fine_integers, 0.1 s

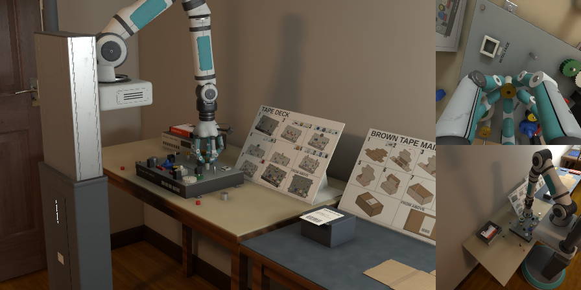R 391 -115 894, 0 0 -100, -86 50 0, 29, tips 0 -22 146, 21 -7 146, 13 18 146, -13 18 146, -21 -7 146. Base. Camera -816 -1682 1484, 60 75 -26, 78 -63 0
39071,-11534,89376,15665,-27212,15,2854,0,-2220,14626,2132,-679,14616,1300,1800,14616,-1349,1789,14633,-2099,-696,14624,0,0,0

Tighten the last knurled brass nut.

39022,-11562,89369,12936,-28598,9,2114,0,-1877,14626,1763,-579,14611,1131,1537,14613,-1042,1435,14635,-1734,-532,14621,1,1,0
